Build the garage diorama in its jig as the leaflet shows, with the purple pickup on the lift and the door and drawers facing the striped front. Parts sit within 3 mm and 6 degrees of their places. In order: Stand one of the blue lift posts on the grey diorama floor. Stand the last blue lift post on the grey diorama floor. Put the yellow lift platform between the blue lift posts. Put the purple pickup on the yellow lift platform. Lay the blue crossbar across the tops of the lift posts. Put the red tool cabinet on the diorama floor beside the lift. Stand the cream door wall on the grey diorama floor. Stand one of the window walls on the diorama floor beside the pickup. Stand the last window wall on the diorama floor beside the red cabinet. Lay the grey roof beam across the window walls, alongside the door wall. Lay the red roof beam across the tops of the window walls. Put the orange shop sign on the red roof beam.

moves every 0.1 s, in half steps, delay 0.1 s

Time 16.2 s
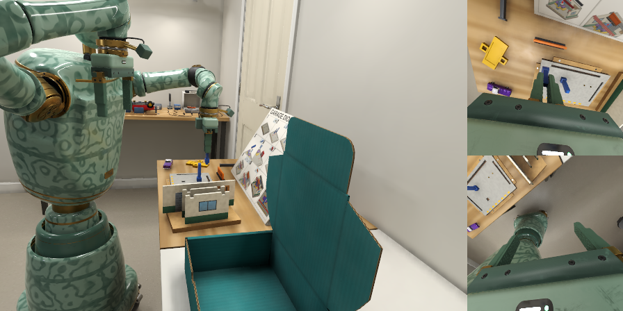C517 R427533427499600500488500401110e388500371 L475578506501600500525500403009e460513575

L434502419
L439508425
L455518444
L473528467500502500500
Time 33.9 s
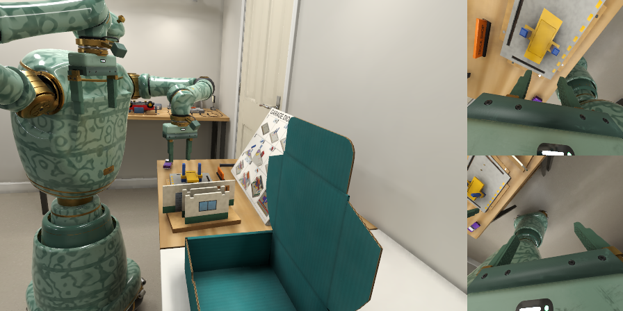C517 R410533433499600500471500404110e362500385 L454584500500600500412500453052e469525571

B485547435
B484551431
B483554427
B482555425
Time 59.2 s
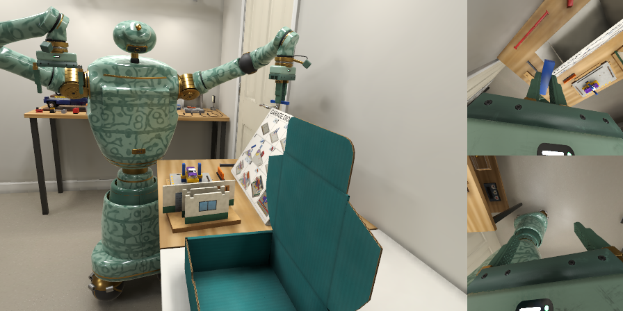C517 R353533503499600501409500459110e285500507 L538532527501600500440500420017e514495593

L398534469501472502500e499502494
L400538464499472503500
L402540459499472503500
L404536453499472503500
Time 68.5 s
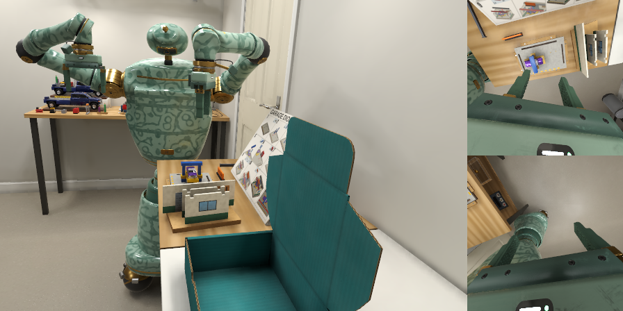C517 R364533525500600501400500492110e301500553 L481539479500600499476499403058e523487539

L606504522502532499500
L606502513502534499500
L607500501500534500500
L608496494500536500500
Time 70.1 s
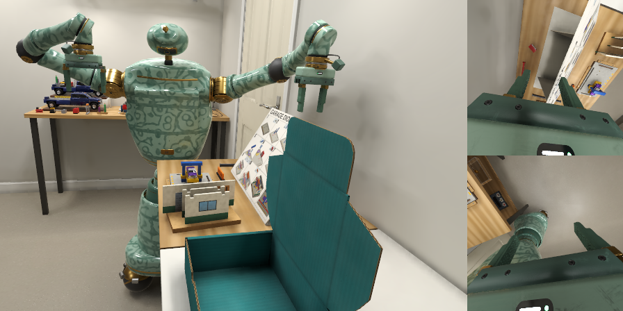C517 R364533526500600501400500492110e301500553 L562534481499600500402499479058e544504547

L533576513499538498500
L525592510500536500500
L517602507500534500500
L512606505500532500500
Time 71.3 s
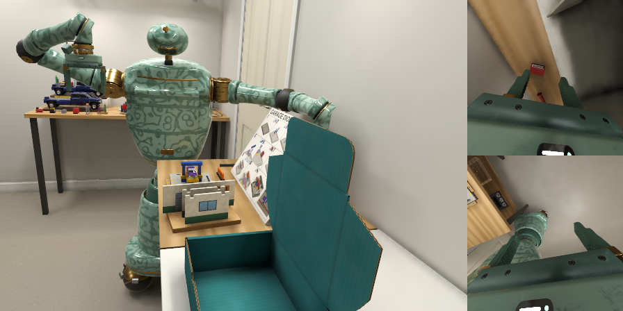C517 R364533525500600501400500492110e301500553 L570587484500600500406500535058e554531554

hold
hold
hold
L512510503
L522522505
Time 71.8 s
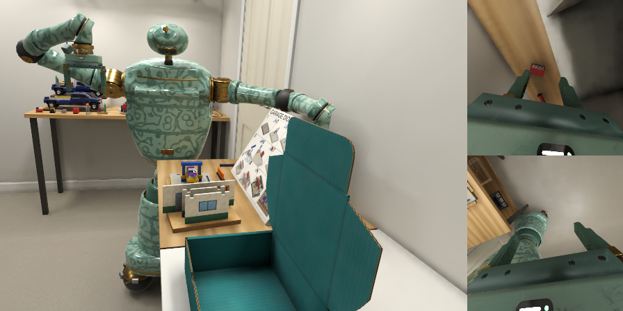C517 R364533525500600501400500492110e301500553 L570587484500600500406500535058e554532555

L522536505
L517546503497500499500
L507544501e500510500
L501534502
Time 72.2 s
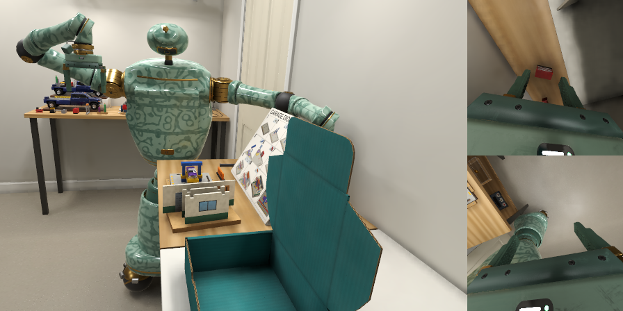C517 R364533525500600501400500492110e301500553 L574596485500600500406500535058e554535554

L500522500
L500514500
L500508500
hold
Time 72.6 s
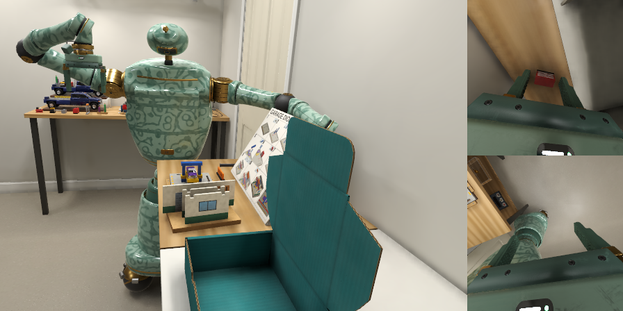C517 R364533525500600501400500492110e301500553 L574601485500600499406500535058e553536554

hold
L499498503500500500472
hold
hold
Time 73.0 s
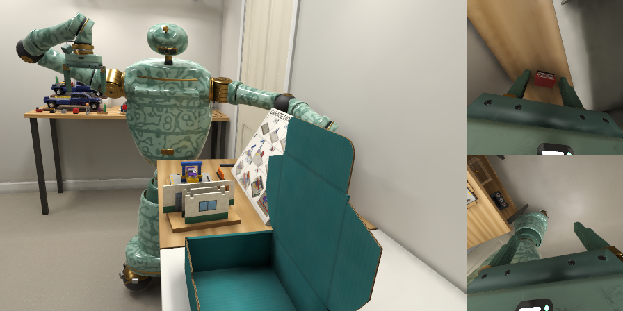C517 R364533525500600501400500492110e301500553 L574601485500600499406500535035e553536554

L500498500
hold
L500498500500500500495
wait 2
L501476502
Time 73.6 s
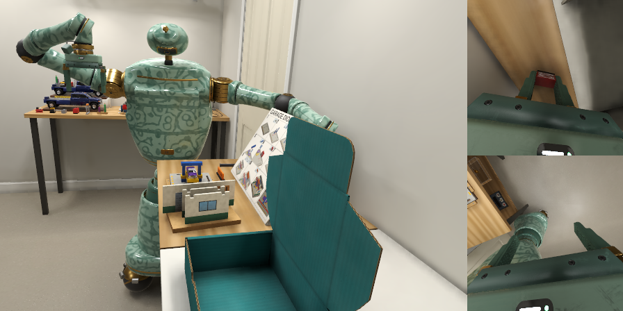C517 R364533525500600501400500492110e301500553 L574601485500600499406500534035e553536554

L499448503500502500500
L498420501
L496402500500502500500
L496394500502504499500
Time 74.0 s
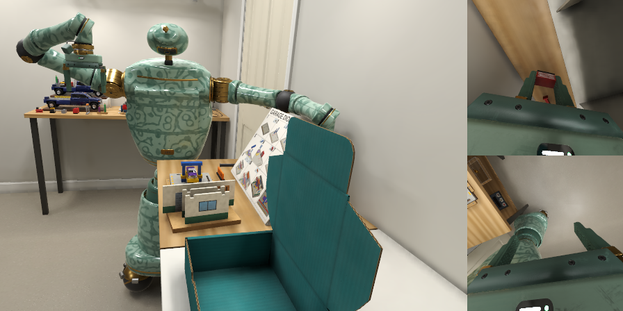C517 R364533525500600501400500492110e301500553 L574585485500600499407500536035e554530555

L493392499502504499500
L488390497500504500500
L483390497500506500500
L479394497502508499500
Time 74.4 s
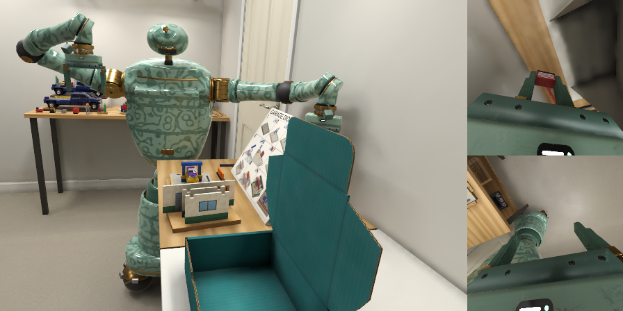C517 R364533525500600501400500492110e301500553 L572564485500600499408501539035e554524554

L471396496502508499500
L462400494502510499500
L450406493500512500500
L434420492500516500500
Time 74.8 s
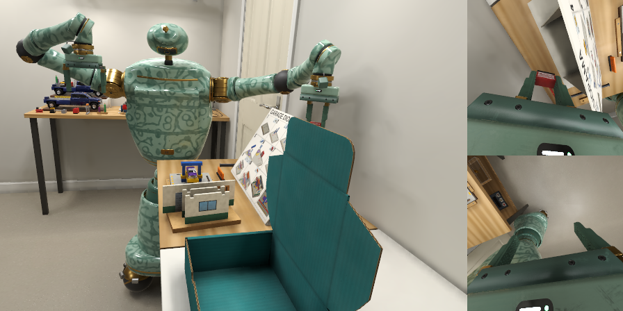C517 R364533525500600501400500492110e301500553 L563540483500600499411501547035e548510549

L420440490501520502500
L407468487503522501500
L398498487502524499500
L399524493500528500500
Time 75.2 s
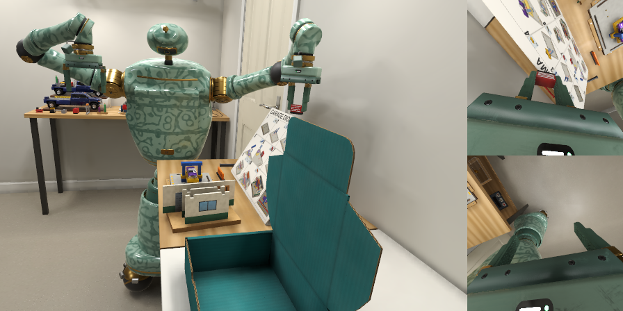C517 R364533525500600501400500492110e301500553 L544532480501600500420501561035e544505547

L402540501499530503500
L414552511500534504500
L428558522502536504500
L453554536501538502500
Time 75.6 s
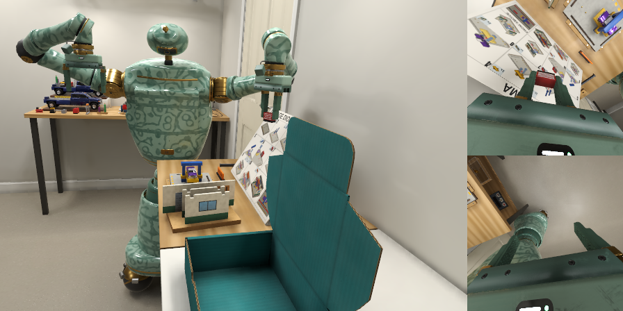C517 R364533525500600501400500492110e301500553 L525542482501600500438501578035e546511547

L474544546501538502500
L488528553501538502500
L492510553501538502500
L487488546500536500500
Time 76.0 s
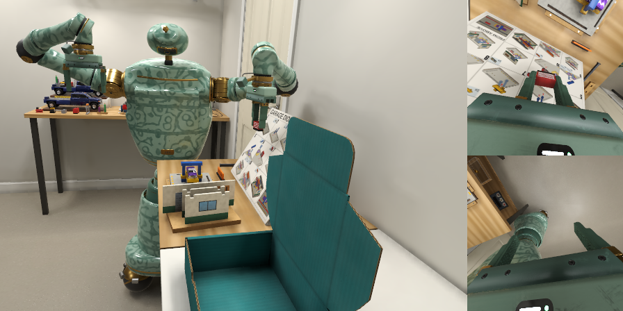C517 R364533525500600501400500492110e301500553 L521548492500600499462501593035e552516553

L479474539500536500500
L477474527502530499500
L479482517503522501500e500482504
L486496509501514502500e501482506
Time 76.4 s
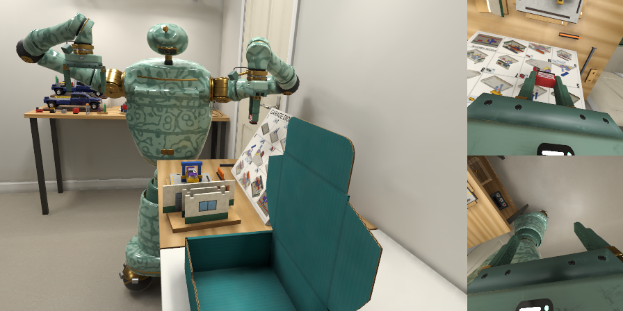C517 R364533526500600501400500492110e301500553 L516543498500600500484500599035e553513555

L494504505500508500500
L499502503500504500500
hold
L500500500
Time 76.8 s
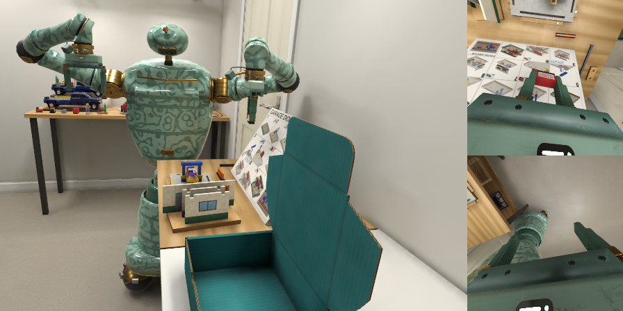C517 R364533526500600501400500492110e301500553 L515544498500600500488500599035e553512556

hold
hold
B496494505
B490484512
B484474520
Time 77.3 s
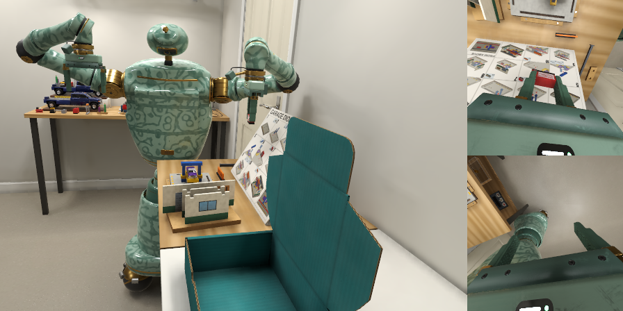C517 R364533525499600501400500491110e299500552 L515545500500600500487500599035e551512559

B480468525
B479465527
B480468525
B484474521
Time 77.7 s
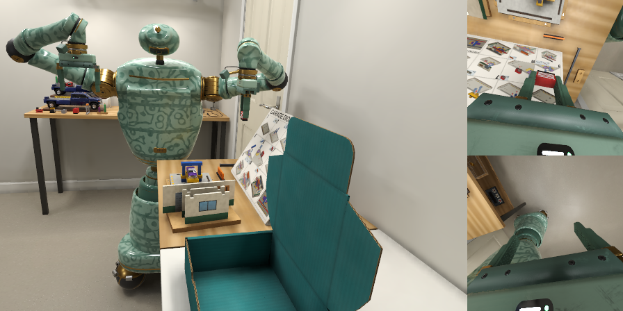C517 R355533529500600501401500484110e289500550 L508544515500600500480500598035e539512577

B489483513
B496492506
B501493506
B506485514
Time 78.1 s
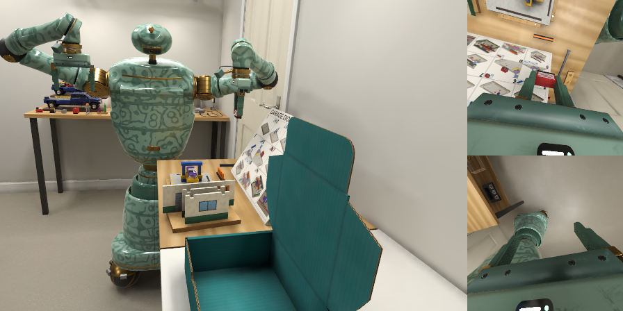C517 R351533530500600501402500480110e285500548 L505544521500600500476500597035e535512582

B509474524
B513464533
B516456540
B518449547
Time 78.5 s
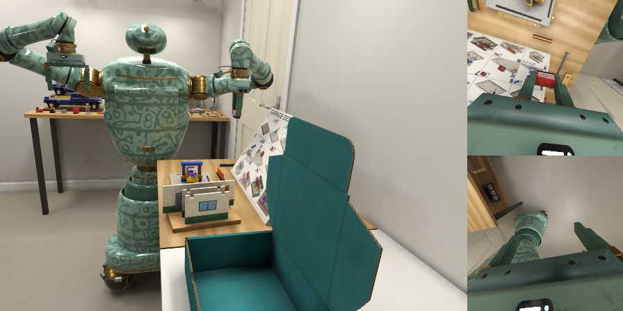C517 R349533521500600500403500474110e282500536 L503544523500600500470500595035e529512585

B520444552
B522441555
B523439556
B523438557
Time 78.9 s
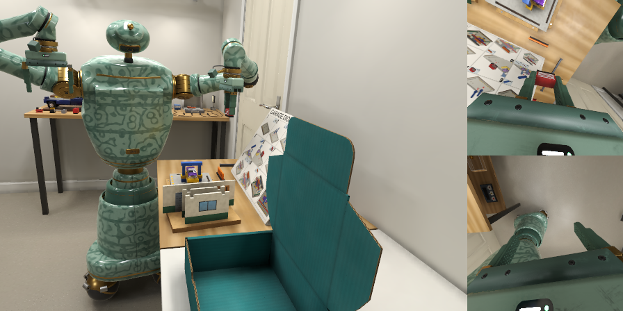C517 R344533497500600500410500457110e275500496 L495544526500600500454500589035e507512593

L500500500 B522441555
B521444551
B518450545
B515458539
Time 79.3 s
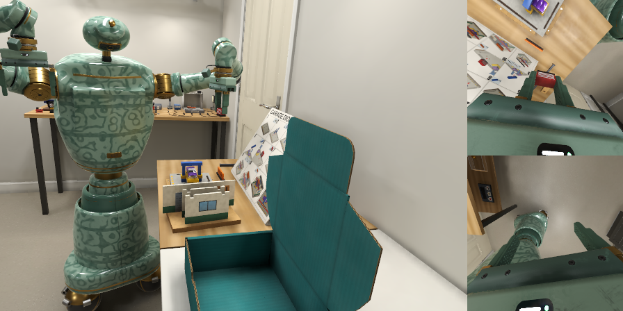C517 R343533477499600501417500445110e275500470 L488544527500600500441500581035e493512595

B512466533
B509475524
B505484514
B502494505
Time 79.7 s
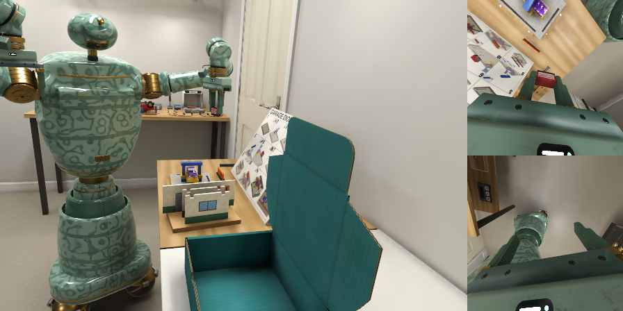C517 R344533462499600501423500436110e277500448 L484544528500600500433500574035e481512596

B502498502
B504496504
B507493508
B509490511
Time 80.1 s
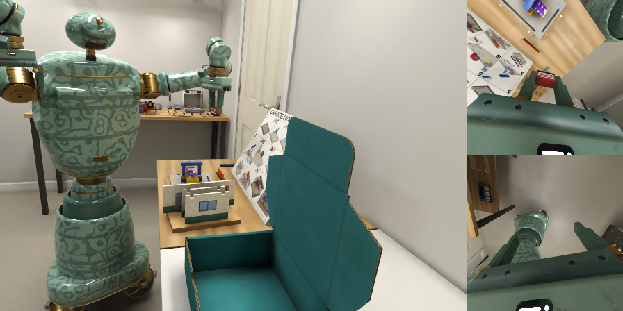C517 R345533461499600500424500435110e279500444 L484544528500600500432500573035e480512596

B512487514
B515485517
B517483519
B518480521
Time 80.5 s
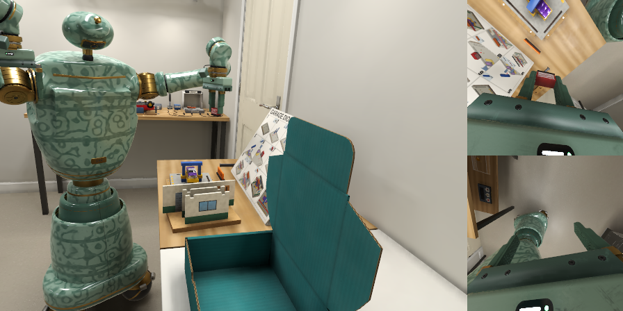C517 R349533453499600500427500432110e284500433 L485544526500600500429500570035e478512593

B520478524
B522477526
B524476527
B525475529
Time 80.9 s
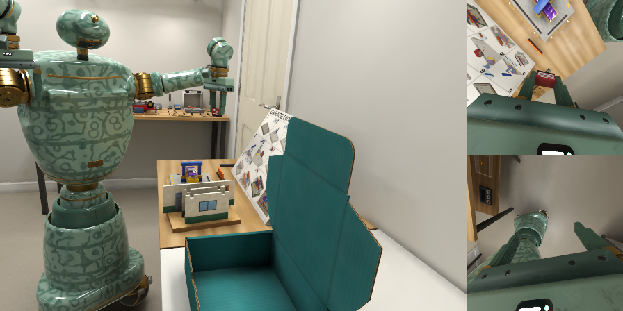C517 R357533440499600500432500426110e293500415 L486544523500600500424500565035e474512590

B526474529
B526473530
B527473531
B527473531
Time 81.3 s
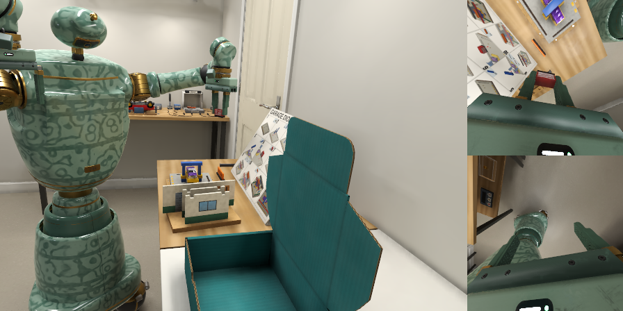C517 R366533428499600500438500421110e303500400 L488544521500600500419500558035e471512587

B527473530
B527473530
B526474529
B524475529
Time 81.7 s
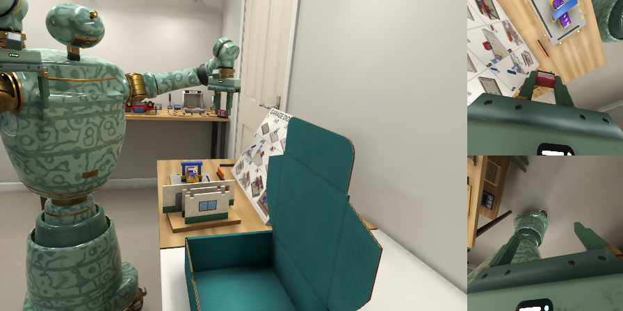C517 R379533412499600500447500415110e322500376 L491544518500600500413500550035e467512581

B523476527
B522478525
B520480523
B518481521
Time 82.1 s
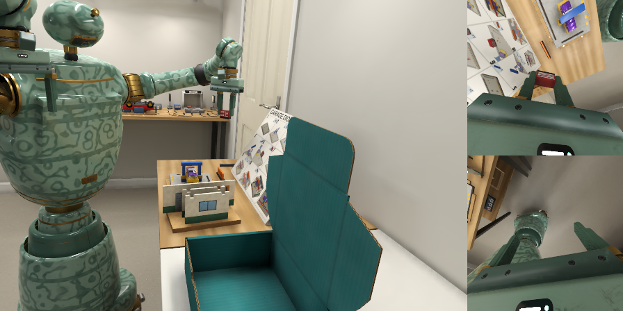C517 R391533402499600500454500411110e336500361 L494544516500600500409500542035e465512577

B515483518
B513486515
B511489512
B509491510
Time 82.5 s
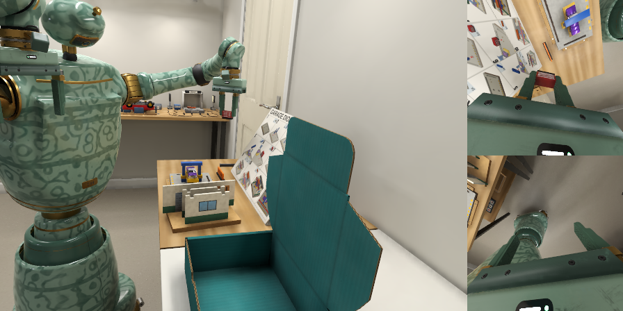C517 R398533395499600500458500409110e345500353 L495544514500600500407500538035e464512575

B506494507
B503497504
B502498502
B504498503
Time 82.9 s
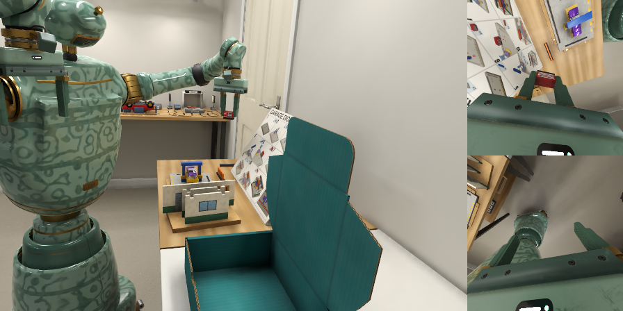C517 R401533393499600500460500408110e348500350 L496544514500600500407500536035e463512574

B509497507
B514495511
B518494514
B520493516
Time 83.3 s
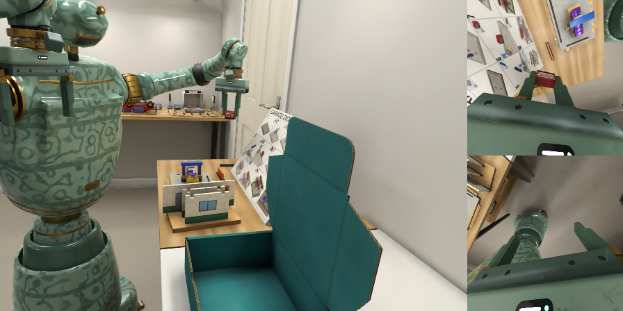C517 R407533391499600500462500407110e356500346 L499544514500600500406500534035e465512573

B522492517
B523491518
B523492518
B521493517
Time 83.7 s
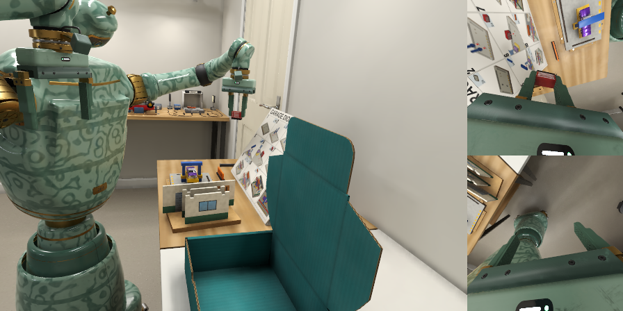C517 R418533388499600500467500406110e367500341 L504544515500600500404500529035e467512572

B518494514
B514495511
B510496508
hold
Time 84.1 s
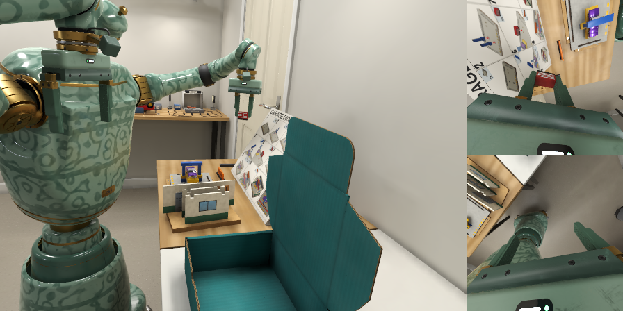C517 R429533385499600500471500404110e382500336 L510544516500600500403500525035e470512572

hold
hold
hold
hold
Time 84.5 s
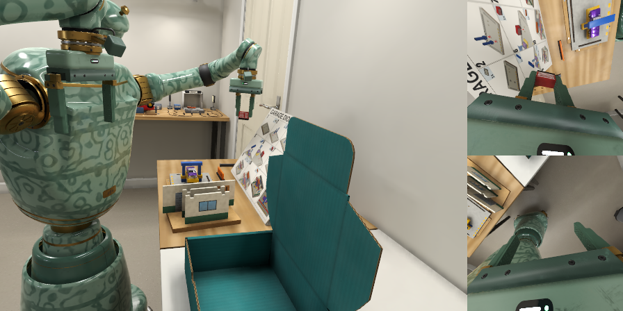C517 R430533385499600500471500404110e382500336 L510544516500600500403500524035e470512572

L493508490500506500500
L484516481500514500500
L474528466500522500500
L466540452500530500500
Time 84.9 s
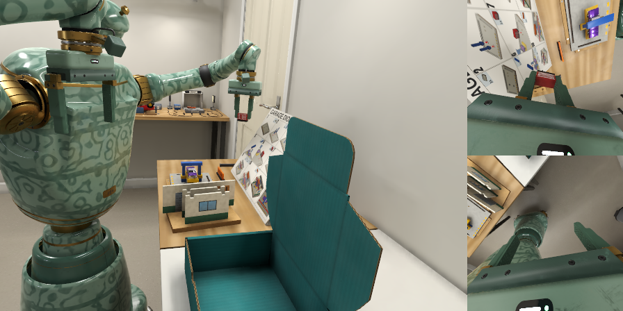C517 R430533385499600500471500404110e382500336 L508547513500600500405500531035e471514571

L459546444500534500500
L458548440498536501500
L458550440498538501500
L458550440498538501500
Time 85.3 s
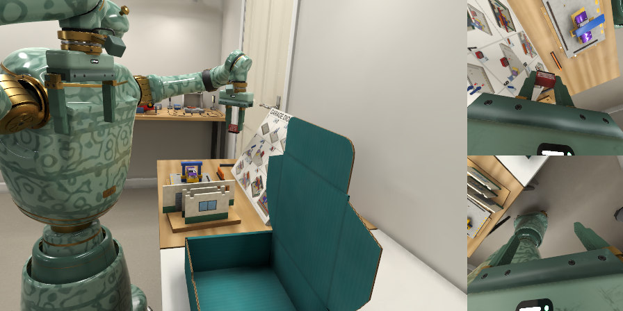C517 R430533385499600500471500404110e382500336 L499557501500600500416500554035e476520566

L458550440498538501500
L459548442498536501500
L459548442500536500500
L459548442500536500500
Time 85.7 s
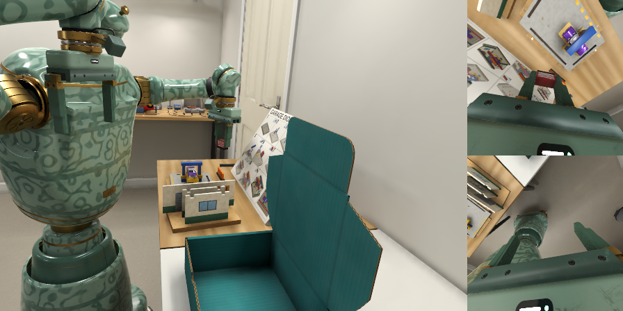C517 R430533385499600500471500404110e382500336 L490568488500600500435500576035e481527556

L459548442498538501500
L459550442498538501500
L460552446500536500500e515554444
L466554452499532498500e509556449
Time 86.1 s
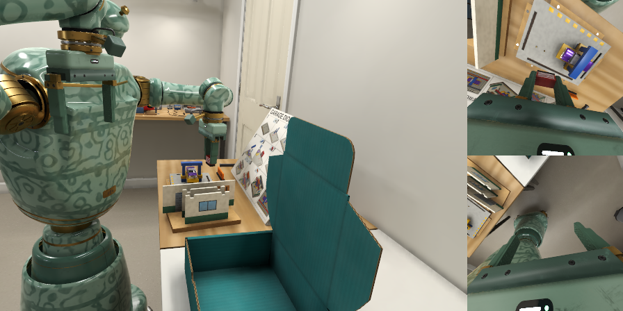C517 R430533385499600500471500404110e382500336 L482580475500600501459499591035e485536544

L477548467497524499500
L485542483498516501500
L492532493498508501500
L497524499
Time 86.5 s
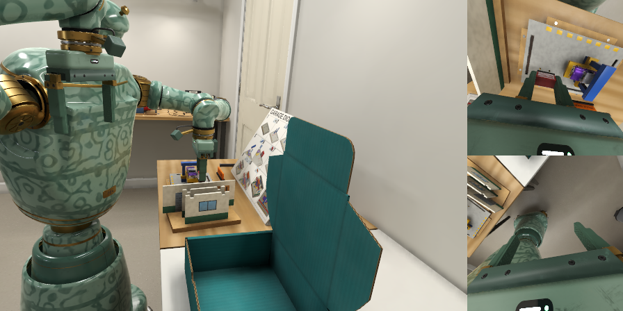C517 R430533385499600500471500404110e382500336 L477590469500600500474500597035e485545540

L500514500
L501508502
hold
L498500501
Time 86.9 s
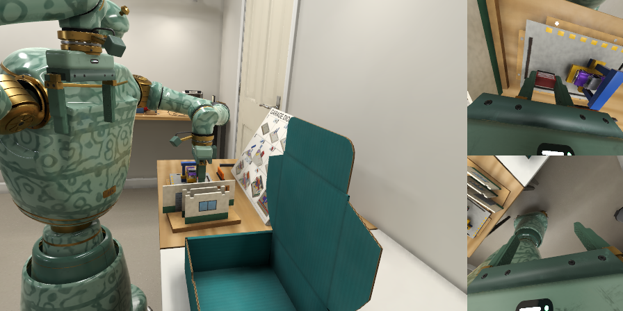C517 R430533385499600500471500404110e382500336 L477593469500600500475500597035e484547540

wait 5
L500500500
L503504501502502499500
L504506503
L504504505
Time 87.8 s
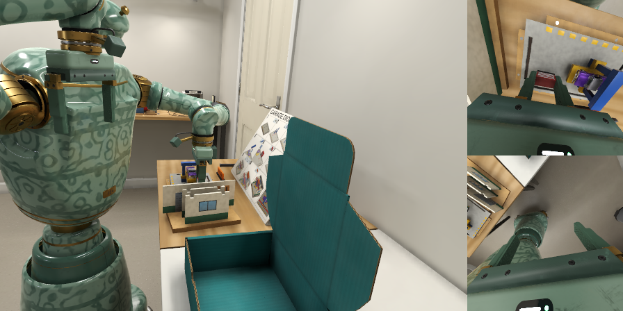C517 R430533385499600500471500404110e382500336 L478594469500600501475500597035e484547540

L504504503
L501506502499500498500
L500508500
L500508500
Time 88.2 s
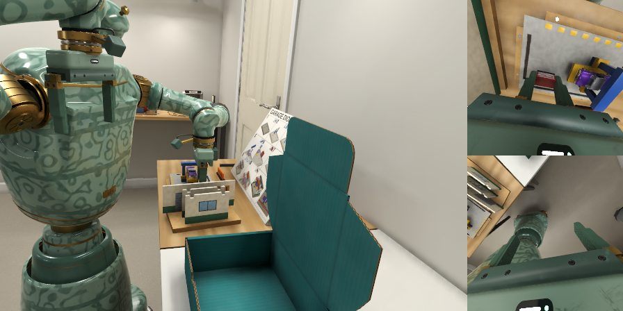C517 R430533385499600500471500404110e382500336 L478595469501600500475500597035e484549540

L498508501
L498508501
L500506500
L500502500
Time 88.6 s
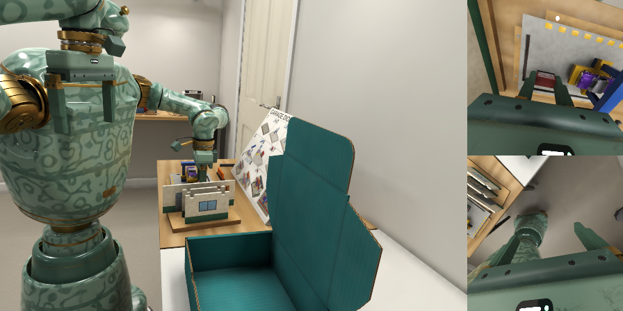C517 R430533385499600500471500404110e382500336 L478597469501600500475500597035e484550540

hold
hold
L500502500500500500512
hold
hold
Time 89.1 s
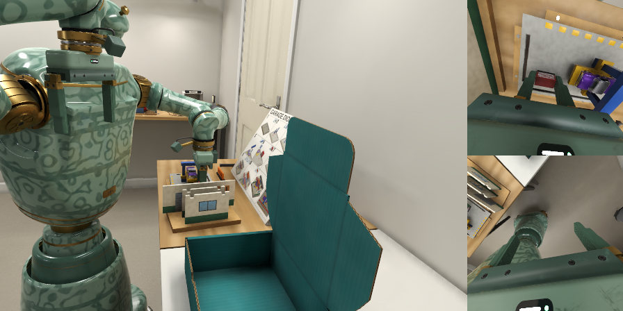C517 R430533385499600500471500404110e382500336 L478597469501600500475500597047e484550541

L498498501
L498490501
L498478501
L500460496500498500500
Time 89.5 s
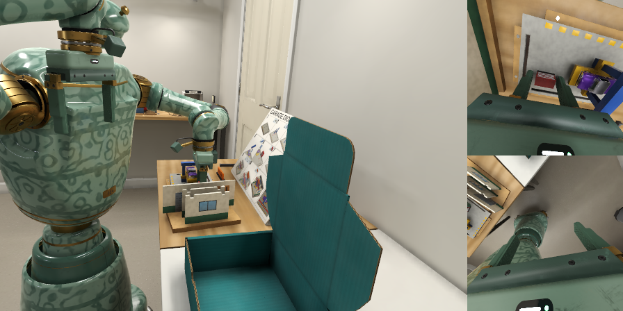C517 R430533385499600500471500404110e382500336 L478596469501600500475500597047e484548540

L501442488500496500500
L502434472500496500500
L502434450502494499500
L504436431503492501500e514450429
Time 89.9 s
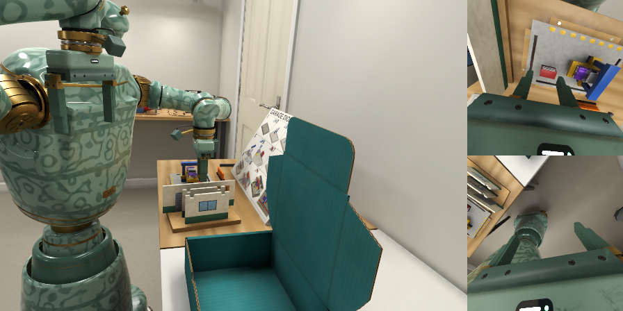C517 R430533385499600500471500404110e382500336 L479584465501600500473500596047e487537533

L504438425501492502500
L504442427498492501474
L505446433499492498500
L502462445499492498500
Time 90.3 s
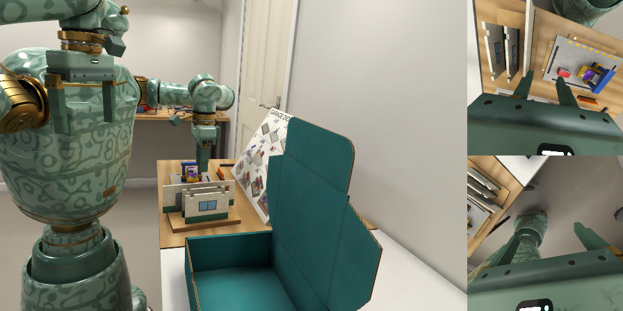C517 R430533385499600500471500404110e382500336 L480571449500600501467499594021e488526517

L502484459498494501500
L501502475498496501500
L501510488
L499510498
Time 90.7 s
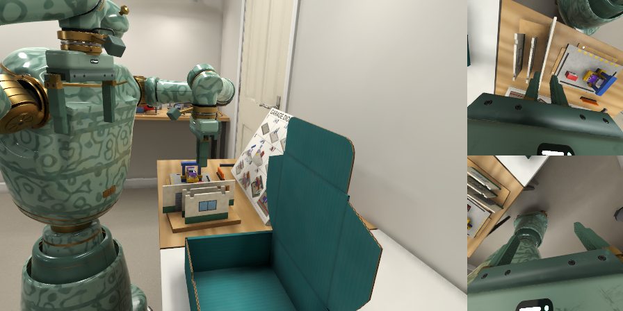C517 R430533385499600500471500404110e382500336 L480568441500600500463499593021e487525511

L498506501
hold
hold
hold
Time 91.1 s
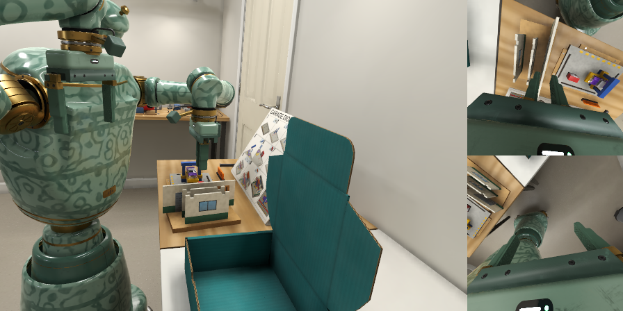C517 R430533385499600500471500404110e382500336 L480569441500600500463500593021e487526511

hold
L497516499
L497534499
L497548499
L497556499e498552501
